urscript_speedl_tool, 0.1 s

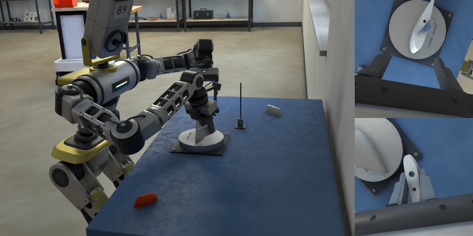R 80 562 1355, 25 93 27, 74 0 -68, 20. L 79 522 1568, -6 92 -40, -99 0 15, 76. Base. Camera 681, -2 36 93, 100 5 0

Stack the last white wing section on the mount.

speedl(in_tool([0.184, -0.111, -0.141, 0.33, -0.01, -0.68]), a=5) # right
rq_move(255) # right
speedl(in_tool([-0.218, -0.084, -0.086, 0.17, 0.06, -0.42]), a=5) # left
rq_move(57) # left
set_base([0.000, 0.000, 0.00])
